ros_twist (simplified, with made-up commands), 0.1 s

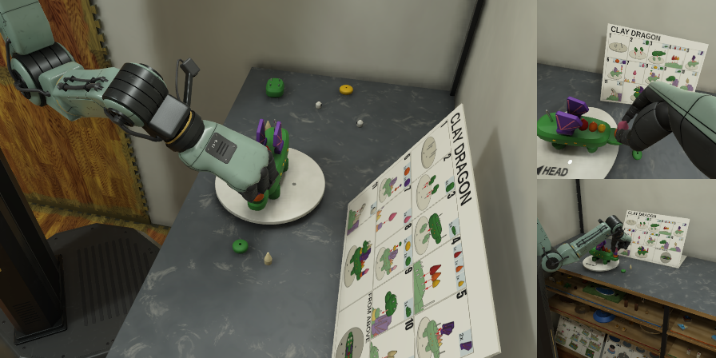R 432 -411 128, 29 28 -91, 67 -74 -2, 7, tips 22 37 149, 21 73 150, 8 54 76, -14 52 67. Base. Camera 251 -992 715, 24 68 -69, 94 -34 -1

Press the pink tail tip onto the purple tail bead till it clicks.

twist: {linear: {x: 0.012, y: 0.020, z: 0.022}, angular: {x: -0.20, y: 0.10, z: 0.00}}
gripper: {position: 0.000}
thumb: {thumb_x: 0.000, thumb_y: 0.000, thumb_z: 0.000}
index: {index_x: 0.000, index_y: 0.000, index_z: 0.000}
middle: {middle_x: 0.000, middle_y: 0.000, middle_z: 0.000}
ring: {ring_x: 0.000, ring_y: 0.000, ring_z: 0.000}
cmd_vel: {linear: {x: 0.000, y: 0.000}, angular: {z: 0.00}}
